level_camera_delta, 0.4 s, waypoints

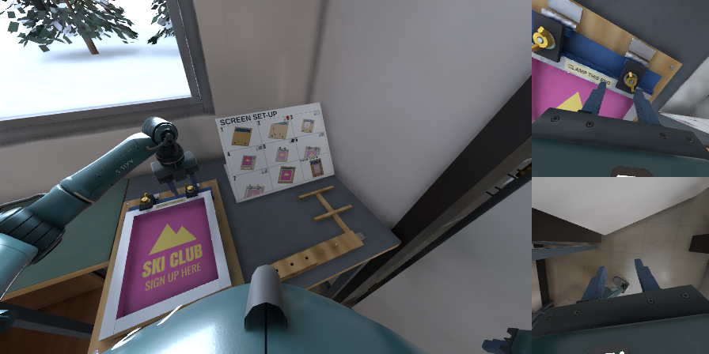R 489 515 8, 19 97 16, 64 1 -77, 50. L -260 427 397, 0 100 0, 83 0 56, 50. Base. Head 0 43. Camera 507, 0 68 73, 100 0 0

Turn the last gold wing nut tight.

R500500500 L501506523500500500485 B500500500
